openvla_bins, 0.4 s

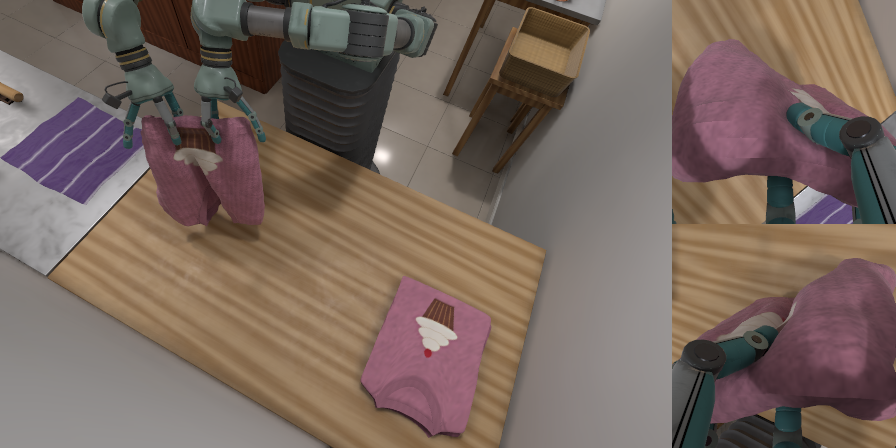R -362 -195 791, 21 78 59, -59 -38 71, 67, tips 0 -13 148, 88 51 135, -5 8 146. L -261 -200 799, -13 82 56, -39 48 -79, 59, tips 0 11 148, 79 -46 142, -6 -8 147. Base. Camera 1003, 7 -45 -89

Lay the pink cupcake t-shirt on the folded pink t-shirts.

129 128 126 129 128 128 94 128 128 128 128 128 128 128 128 128 128 128 126 128 128 128 79 128 128 128 128 128 128 128 128 128 128 128 128
